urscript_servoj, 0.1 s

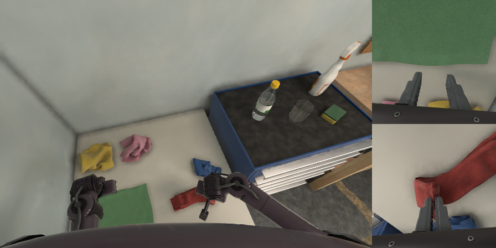R joints 0 29 -47 101 -40 -72 108, 311 -99 870, 13 -4 -99, 31 95 0, 4. L joints -27 -9 19 109 0 -68 -6, 319 327 884, 19 9 -98, -26 97 4, 38. Torso joints 943. Base. Head 0 54. Camera 125 0 1644, 58 0 -81, 0 -100 0
servoj([-0.0006, 0.5040, -0.8148, 1.7588, -0.7013, -1.2508, 1.8904]) # right
rq_move(246) # right
servoj([-0.4783, -0.1638, 0.3277, 1.8988, 0.0051, -1.1858, -0.1120]) # left
rq_move(168) # left
set_torso([0.943])
set_base([0.000, 0.000, 0.0000])
set_head([-0.0013, 0.9503])

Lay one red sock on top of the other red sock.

servoj([0.0591, 0.4840, -0.8919, 1.6951, -0.6636, -1.2184, 1.8710]) # right
rq_move(254) # right
set_base([0.000, 0.000, 0.0002])
